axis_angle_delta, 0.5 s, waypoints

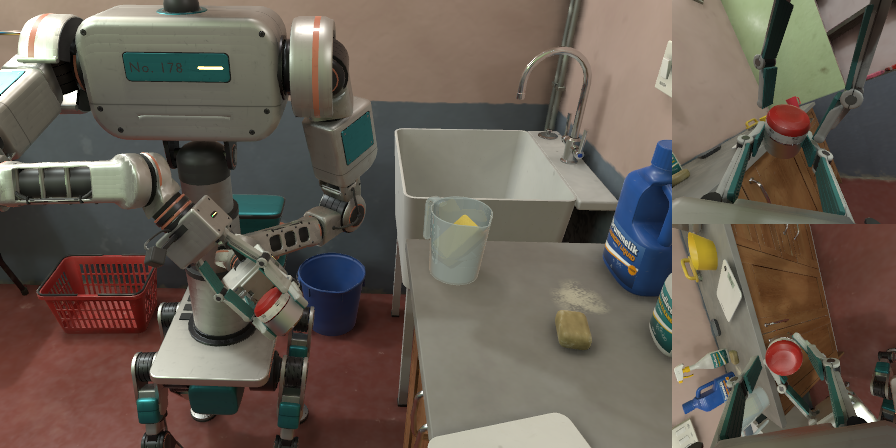R 501 212 112, 14 69 -71, -5 -71 -70, 78. L 500 243 76, 87 47 13, 45 -68 -57, 61. Camera 1204 361 661, -86 -3 -50, -4 100 0

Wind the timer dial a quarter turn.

right position: 0.0 0.0 -0.1; rotation: 0.39 -0.61 -0.69 0.2; gripper: 4.7
left position: 0.0 0.0 0.0; gripper: 4.6
